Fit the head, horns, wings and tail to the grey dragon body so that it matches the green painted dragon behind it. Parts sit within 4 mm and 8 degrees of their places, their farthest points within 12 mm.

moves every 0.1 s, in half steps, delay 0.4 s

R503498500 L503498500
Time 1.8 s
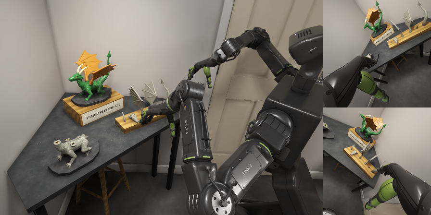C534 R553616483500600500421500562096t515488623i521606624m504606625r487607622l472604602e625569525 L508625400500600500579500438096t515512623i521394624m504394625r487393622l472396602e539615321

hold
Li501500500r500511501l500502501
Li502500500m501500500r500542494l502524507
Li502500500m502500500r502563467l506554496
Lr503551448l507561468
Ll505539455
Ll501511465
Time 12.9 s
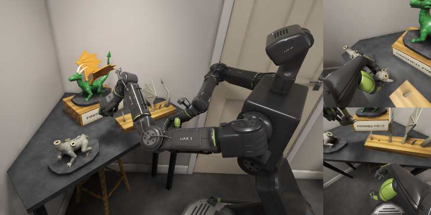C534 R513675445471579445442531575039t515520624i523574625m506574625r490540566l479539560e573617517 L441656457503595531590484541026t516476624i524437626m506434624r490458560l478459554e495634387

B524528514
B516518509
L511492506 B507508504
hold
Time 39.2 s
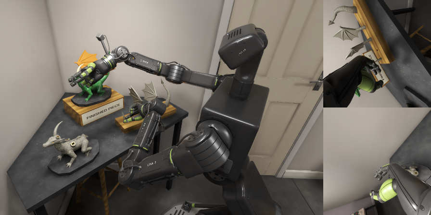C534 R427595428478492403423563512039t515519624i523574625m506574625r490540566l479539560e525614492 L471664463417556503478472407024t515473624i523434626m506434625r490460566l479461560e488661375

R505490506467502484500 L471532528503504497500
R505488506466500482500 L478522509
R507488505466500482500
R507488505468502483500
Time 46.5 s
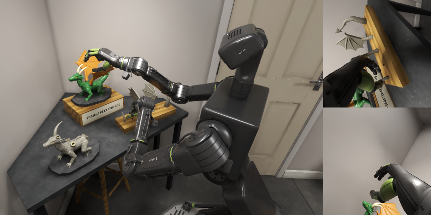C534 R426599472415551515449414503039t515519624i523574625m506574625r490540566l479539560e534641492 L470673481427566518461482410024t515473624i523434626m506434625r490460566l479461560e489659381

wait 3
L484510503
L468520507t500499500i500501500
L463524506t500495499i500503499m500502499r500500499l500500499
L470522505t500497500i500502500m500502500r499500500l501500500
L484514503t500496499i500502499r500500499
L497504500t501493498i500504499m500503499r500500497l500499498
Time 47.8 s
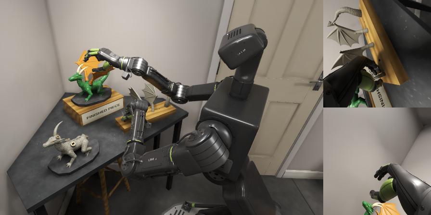C534 R426599472415551515449414503039t515519624i523574625m506574625r490540566l479539560e534641492 L462678483427566518461482410017t515468624i523437625m506436625r490460566l479461559e488659381

Lt500496500i500506500m500506500
Lt500496500i500506500m500505500
Lt500501500i500501500m500505500
Lt500498500i499504499m500501500
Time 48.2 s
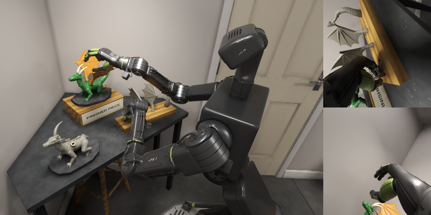C534 R426599472415551515449414503039t515519624i523574625m506574625r490540566l479539560e534641492 L462678483427566518460482410012t515467624i524440626m506440626r490460566l479461560e488659381

R500498497 Lt500493498i499505498m500502499r500500499l500500499
Lt501489497i499507498m500503498r500500497l501500497
hold
Lr500500497l501500497
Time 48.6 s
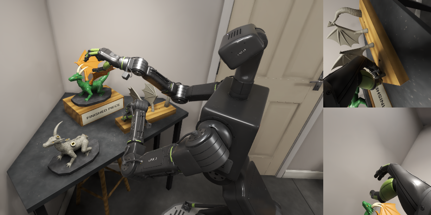C534 R426599472415551515449414503039t515519624i523574625m506574625r490540566l479539560e534641492 L463678483427566519460482410007t515466625i524443626m506445626r490460566l479461560e488659381

Lr500500497l501500497
hold
Lr500500497l500500498
L500494497r500500497l500500498
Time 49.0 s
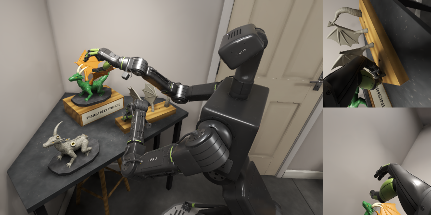C534 R426599472415551515449414503039t515519624i523574625m506574625r490540566l479539560e534641492 L463678483427566518460482410005t515464624i525443626m507446625r490460563l479461557e488659381

L500488497
L500482497r500499498l500499498
L501478499
L501476499
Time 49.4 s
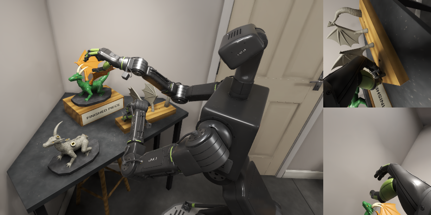C534 R426599472415551515449414503039t515519624i523574625m506574625r490540566l479539560e534641492 L463678483427566518460482410005t515464624i525443626m507446625r490460560l479461554e488659381

L501476499r499499499l500499499
L501484499
hold
Lr500498499l500499499
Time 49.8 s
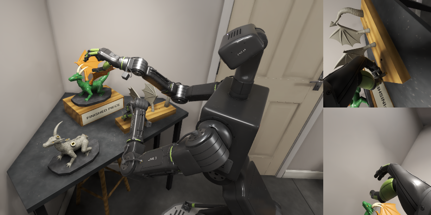C534 R426599472415551515449414503039t515519624i523574625m506574625r490540566l479539560e534641492 L462675483427566518461482410005t515464624i525444626m507445625r491460558l479460552e487658381

hold
R504494499 L501494499
R520480501e505486517 L499474493
R539462505e512470540 L492452483500502500500
R561448505e517466546 L480440459497510503500
R575448500 L468442434494518505500
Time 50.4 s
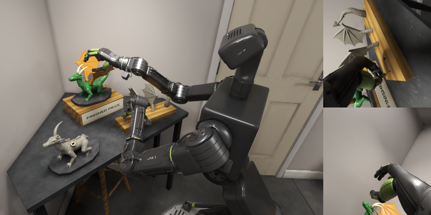C534 R426599472415551515449414503039t515519624i523574625m506574625r490540566l479539560e534640492 L462673483427566518461482410005t515464624i525444626m507445625r490457556l478458551e487657382

R578476482 L464450427493526507500
R573514464 L463458428491532508500
R545554457 L464464430488534508500
R515578457 L464468433488532508500
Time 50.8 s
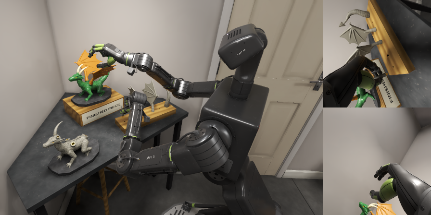C534 R435591473415551515449414503039t515519624i523574625m506574625r490540566l479539560e538635500 L459663477427565521456480412005t515464624i525444626m507445625r490457556l478458551e481652376

R491594460499498496500e519556473 L463468431488532508500
R475592466499496496500 L463470431488534508500
R465592472500494494500 L463468431490534509500
R462590472500494492500 L466470431488534508500t503491497m499504498
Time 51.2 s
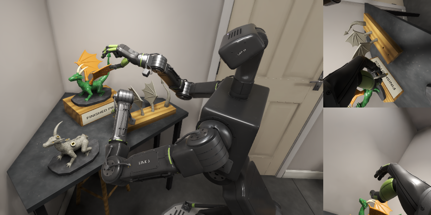C534 R447597466415551515449414503039t515519624i523574625m506574625r490540566l479539560e543645498 L451655463430563533439470427005t515464624i525444626m507445625r490457556l478458551e473645361

R459588472503496492500 L466470431488534508500
R459588472506496492500e496518471 L464472433488532508500
R459588469509498492500e492514470 L461472433490532509500
R458584468510498491500 L463472434488534511500
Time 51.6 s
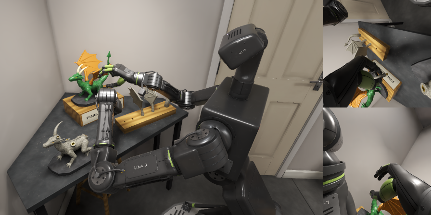C534 R441617459417554512445416502039t515519624i523574625m506574625r490540566l479539560e545654492 L443649448435561545425461446005t515464624i525444626m507445625r490457556l478458551e468638349

R455580468510500494500 L464472433487534509500
R453574472509500495500 L464474433488534508500
R457562482 L461476433488534508500
R465544491 L460478434490532509500
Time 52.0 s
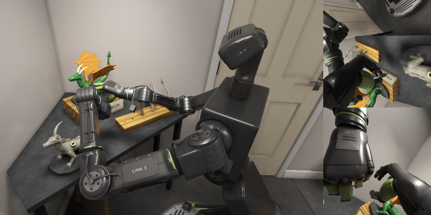C534 R432637453421559513440420496039t515519624i523574625m506574625r490540566l479539560e544658485 L434644434444562555418452470005t515464624i525444626m506445625r490457556l478458551e467631341

R482522498 L455482428490528509500
L450490426493522507500
L455508444496512504500
L469524469497504503500
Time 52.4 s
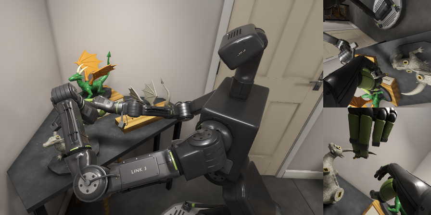C534 R422652448423562516437423492039t515519624i523574625m506574625r490540566l479539560e540660475 L426639420455564563416445496005t515464624i525444626m506445625r490457556l478458551e465625337

L484520488
L496506498
hold
hold
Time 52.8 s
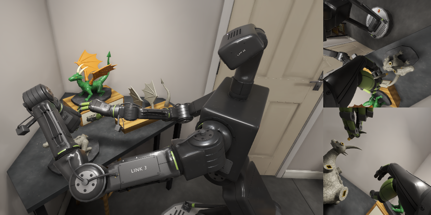C534 R420654447423561516437423492039t515519624i523574625m506574625r490540566l479539560e540660475 L416640407462565566419443509005t515464624i525444626m506445625r490457556l478458551e465622335

hold
hold
R503498503
L504496502
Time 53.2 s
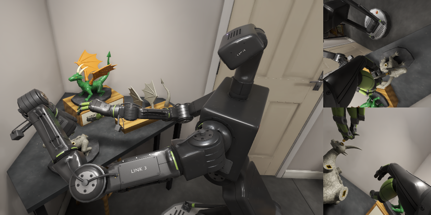C534 R420654447423561516437423492039t515519624i523574625m506574625r490540566l479539560e540660475 L414642406461565565419442510005t515464624i525444626m506445625r490457556l478458551e465622335

hold
hold
hold
L503500506497502500500
L501504510494502500500
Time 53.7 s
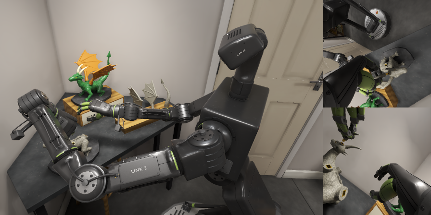C534 R420654448423561516437423492039t515519624i523574625m506574625r490540566l479539560e540660475 L414642406461565565419442509005t515464624i525444626m506445625r490457556l478458551e465622335

L500506508494500500500
L500506503
L499506499t502491498m500503499
L499506499
hold
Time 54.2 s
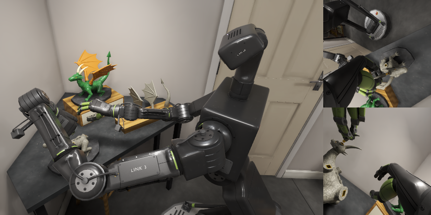C534 R420654448423561516437423492039t515519624i523574625m506574625r490540566l479539560e540660475 L414642407462567564419443512005t515464624i525444626m506445625r490457556l478458551e465621337

hold
L503498500
hold
Lt502489496i498507497m500504498
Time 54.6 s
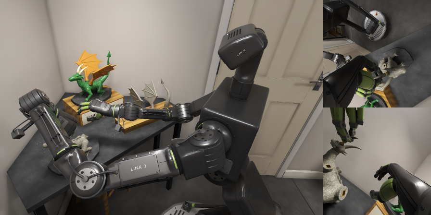C534 R420654448423561516437423492039t515519624i523574625m506574625r490540566l479539560e540660475 L413644407462567563419443512005t515464625i525444626m506445626r490457556l478458551e465622337

L500504500t503483493i497510495m499507496l500500501
L497508500t503480492i497512495m499508496
L496512501t504480492m499508496
L497510500m500508496l501500500
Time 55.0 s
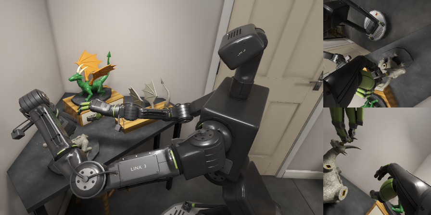C534 R420654448423561516437423492039t515519624i523574625m506574625r490540566l479539560e540660475 L413644407462567563419443512005t515464625i525444626m506445626r490457556l478458551e465622337

L497506500
hold
hold
hold
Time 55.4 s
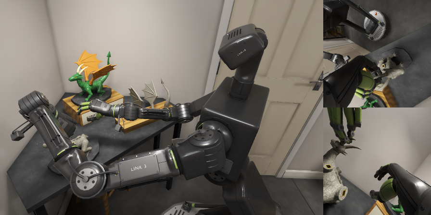C534 R420654448423561516437423492039t515519624i523574625m506574625r490540566l479539560e540660475 L412646407462567563419443512003t514463624i524445625m506446625r490457556l478458551e465623338

R516490518 L503500503
R536480537497502497500 L505496503t504485495i498509497m499506497
R553472557493504493500e529492565 L505496503t501495499i499503499m500502499
R563466564489506488500e533486573 L506494500t500501500i500499500m500499500
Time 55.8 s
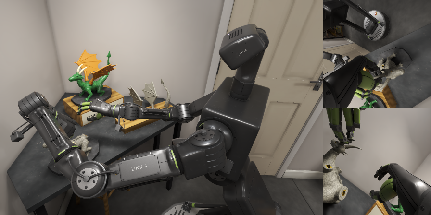C534 R420654448423561516437423492039t515519624i523574625m506574625r490540566l479539560e540660475 L412646407462567564419443512003t514463624i524445625m507446625r490457556l478458551e465622338

R568462570488508487500e534482571 L509488495t500503500i500497500m500497500
R570460572487510485500e535480566 L513480488t500504500i500495500m500495500
R570460572485510484500e533476561 L520472477t500507500i500491500m500491500r500501502l501502502
R568460570485510484500e533474559 L524466473t500505500i500494500r500502506l500501502
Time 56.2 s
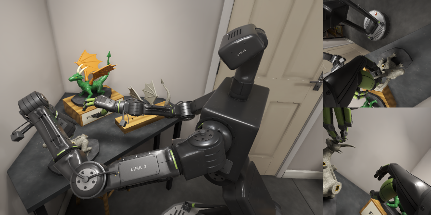C534 R428650456425565515434425496039t515519624i523574625m506574625r490540566l479539560e546659487 L412646407462567563419443512005t514464624i524445626m507445625r490457556l478458551e465622337

R570460572487510485500e538470557 L538464485t501504500i500495500m500494500r500501505l501502506
R568462573487510485500 L552466504500498500500r500501503l500501505
R568462573485510484500 L569480538497492500500r500500502
R565464570487508485500 L577494568494484503500r500500502l500500502e498510513
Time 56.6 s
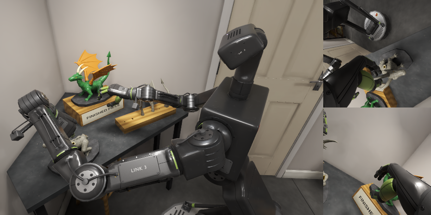C534 R443642471434574513427433509039t515519624i523574625m506574625r490540566l479539560e554654500 L415642403462567563419443512018t514470624i524437626m507438625r490458557l479459552e466622333

R557468561491506490500 L582502585496478504500r500500502l500500502e494510527
R547476549 L582504585497474505500r500500502
R527486524 L580506581500472506500r500500502
R509494508499500499500 L579508580504474507500
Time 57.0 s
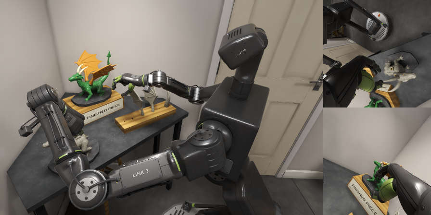C534 R458635486443582509421443521039t515519624i523574625m506574625r490540566l479539560e563647511 L426637407459568561419442509024t515472624i524434626m507434625r490459562l478460557e466623332

L579508580508478509500r500501501
L579510580514480509500r500501501
L578510578518482508500
L579512577521486508500
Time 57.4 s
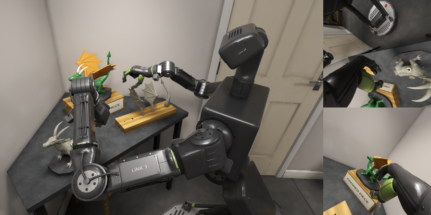C534 R466631494446584508419446524039t515519624i523574625m506574625r490540566l479539560e569644515 L443638424444566550422438494024t515472624i524434626m507434625r490459565l478460559e465625340

L579512577525488507500
L578514575528490507500
L578518572531494505500
L578518572532496503500
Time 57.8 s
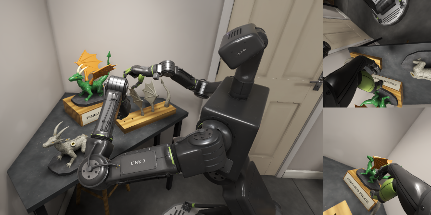C534 R466631494446584507419446524039t515519624i523574625m506574625r490540566l479539560e569644515 L460640441433556548428435476024t515472624i524434626m507434625r490460566l478460559e465631353

L578522572535496501500
L577524571538498501500
L575526569538500501500
R502498496 L573528566538502498500e562574528
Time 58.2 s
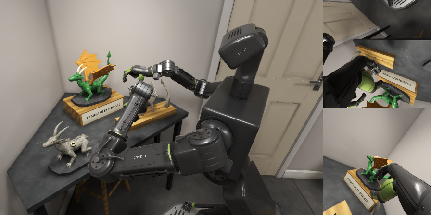C534 R466631495446584507419446524039t515519624i523574625m506574625r490540566l479539560e569644515 L477643458428543554433440458024t515472624i524434626m507434625r490460566l478460559e470640365

L567532563539502495500
L565534560539502495500
L564538563539502495500
R500498497 L560540567536504495500
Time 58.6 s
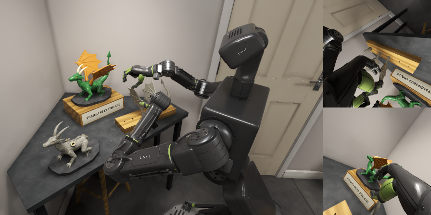C534 R466631495446584507419446524039t515519624i523574625m506574625r490540566l479539560e569644515 L493647474427528562433454442024t515472624i524434626m507434625r490460566l478460559e481654373

L549542576526504496500
L535542581517502498500e556518544
L504530571510500499500e509488546
L476516551e471466537
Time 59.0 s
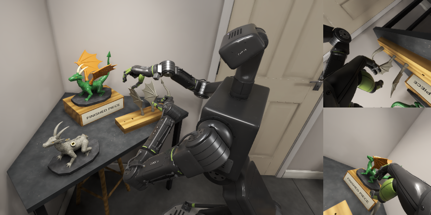C534 R466631494446584507419446524039t515519624i523574625m506574625r490540566l479539560e569644515 L508653488428513569431476432024t515472624i524434626m507434625r490460566l478460559e498668377

L472506525e469470522
L487500506
hold
L500498497
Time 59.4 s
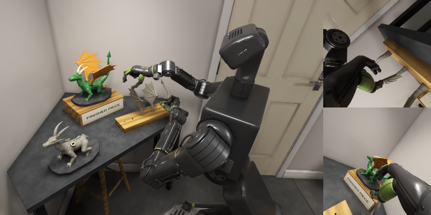C534 R466631495446584507419446524039t515519624i523574625m506574625r490540566l479539560e568644515 L514660504429506571429485431024t515472624i524434626m507434625r490460566l478460559e502667386

hold
hold
L497498497
R499498496 L496500496
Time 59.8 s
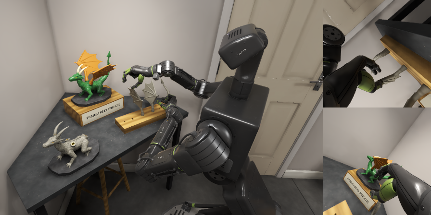C534 R466631494446584507419446524039t515519624i523574625m506574625r490540566l479539560e568644515 L511660506430506571429485431024t515472624i524434626m507434625r490460566l478460559e501666386

R499498496 L497498494
hold
L500498497
hold
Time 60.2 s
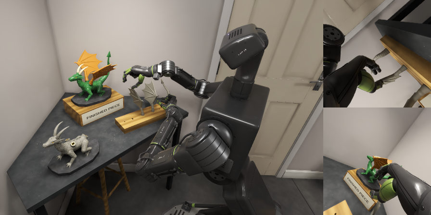C534 R466631495446584507419446524039t515519624i523574625m506574625r490540566l479539560e568644515 L511661506430506571429485431024t515472624i524434626m507434625r490460566l478460559e501666386

L496498504
L481498517e481478514
L467498526t500499500i499502500m499501500e469464522
L467498529t500493499i499504499m499503499r500500499l501500499e469462522
